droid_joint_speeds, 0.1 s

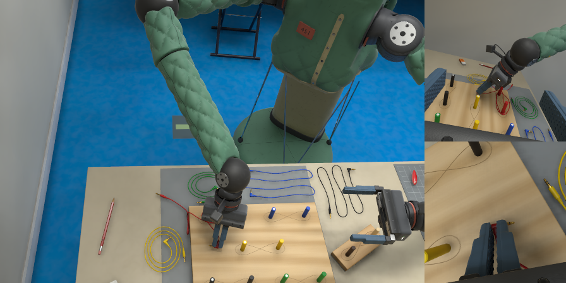R joints 107 15 -118 87 -96 49 57, 921 89 48, 44 17 -88, 35 -94 0, 6. L joints 49 73 -42 112 -36 31 -56, 770 343 252, 50 -86 -7, -86 -51 6, 110. Torso joints 503. Camera 1390 244 1122, -55 -26 -79, -53 85 9

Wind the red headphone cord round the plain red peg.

[-0.01, 0.00, 0.00, 0.07, -0.06, -0.03, 0.04, 1.00, 0.00, 0.00, 0.00, 0.00, 0.00, 0.00, 0.00, 0.00, 0.000]
